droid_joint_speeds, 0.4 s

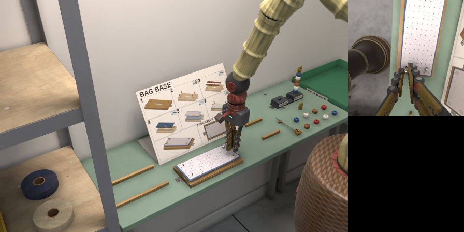R joints 7 11 46 102 0 22 101, 475 -54 79, 0 0 -100, 95 -30 0, 10. Torso joints 338. Base. Camera 42 965 975, 47 -68 -57, -84 -54 -4

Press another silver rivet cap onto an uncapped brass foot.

[0.00, 0.04, 0.02, -0.02, 0.00, -0.03, 0.00, 1.00, 0.000, 0.000, 0.000, 0.000]
